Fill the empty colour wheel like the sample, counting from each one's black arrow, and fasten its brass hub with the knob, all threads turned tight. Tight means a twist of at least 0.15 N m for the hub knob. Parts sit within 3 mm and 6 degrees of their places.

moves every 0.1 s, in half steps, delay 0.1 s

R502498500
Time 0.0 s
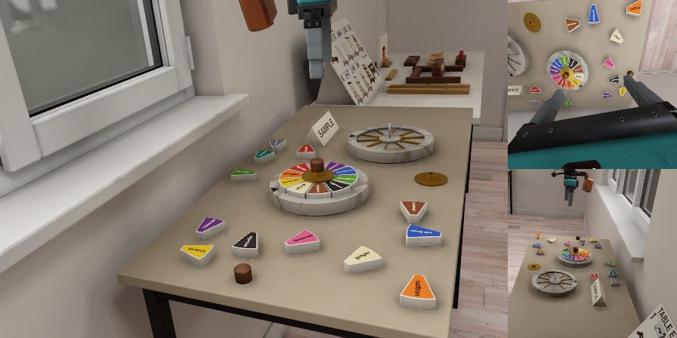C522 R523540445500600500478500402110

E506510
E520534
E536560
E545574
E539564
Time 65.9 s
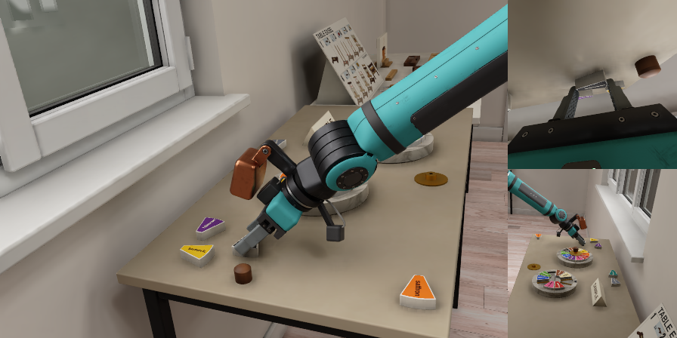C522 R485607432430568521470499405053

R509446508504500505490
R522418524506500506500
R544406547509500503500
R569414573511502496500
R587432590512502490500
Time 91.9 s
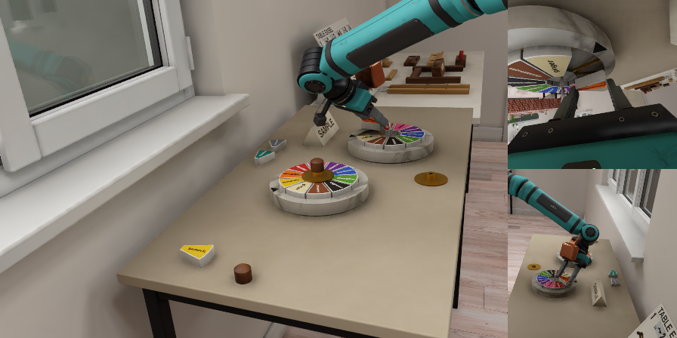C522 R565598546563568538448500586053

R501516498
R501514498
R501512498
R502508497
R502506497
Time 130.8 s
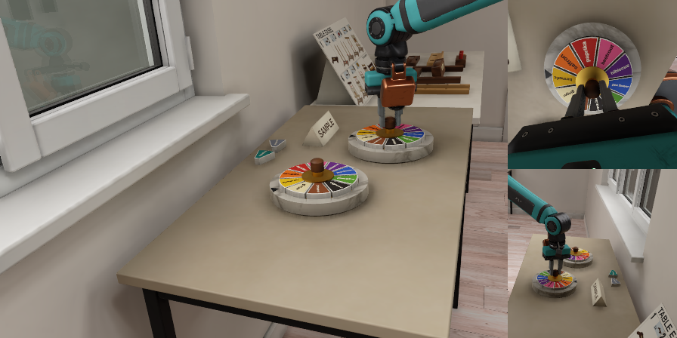C522 R571597534499600500599501486026

R501496497498632501500
R501496497498632501500
R500496497500634500500
R502496497500634500500
R502496496500632500500
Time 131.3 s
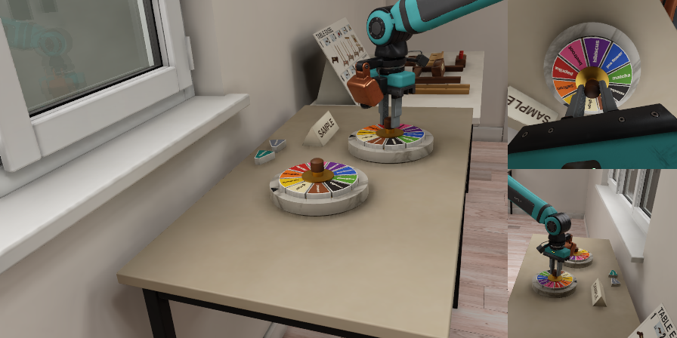C522 R571597534499600500544500410026

R501496496498632499500
R502496496498632500500
R501496496498632500500
R501496497498632501500
R502496496498632501500
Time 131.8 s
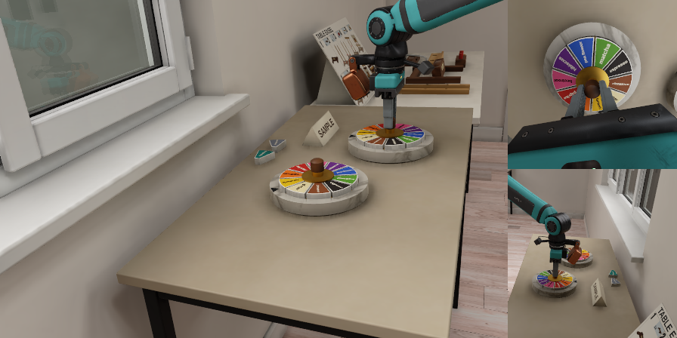C522 R571597534499600500449500414026

R502496496500634500500
R501496496498634499500
R502496496498632499500
R501496496498632500500
R500496496498632500500
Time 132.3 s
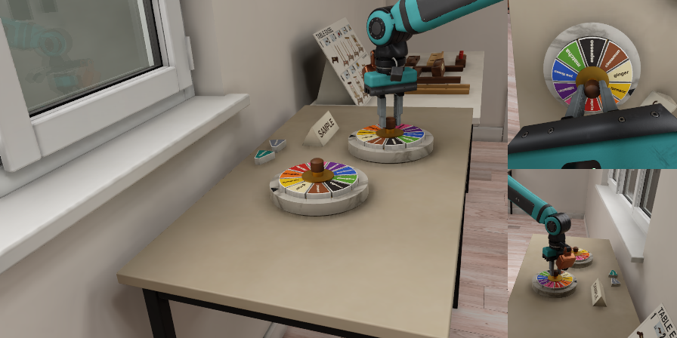C522 R571597534499600500400499495026

R501496496498632500500
R501496496498632501500
R501496497498632501500
R500496497497634500500
R501496496498634499500
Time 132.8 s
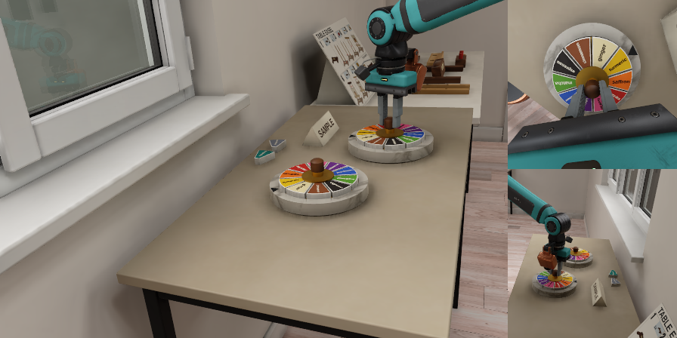C522 R571597534499600500440499580026

R502496496498632499500
R501496496498632500500
R500496496498628500500
R501496496498610500500
R501494497498586501500
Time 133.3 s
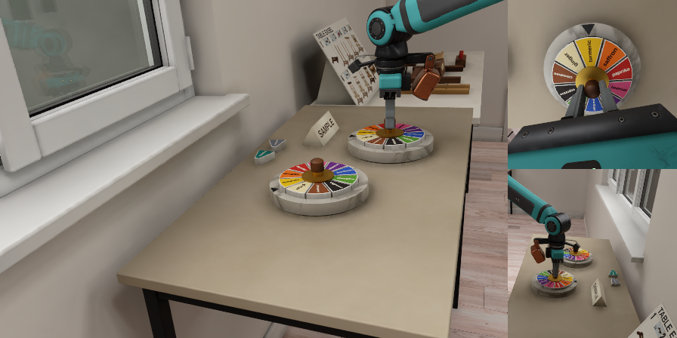C522 R571597534499600501533500594026

R501494497498552501500
R500494497498526501500
hold
hold
hold
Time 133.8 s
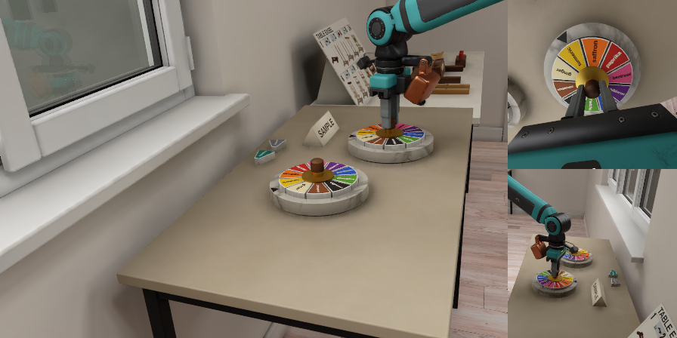C522 R571597534499600500567500574026

R500494497500488500511
R500494497500472500500
R500496497500438500500
R502498499500404500500
R502498499500380500500
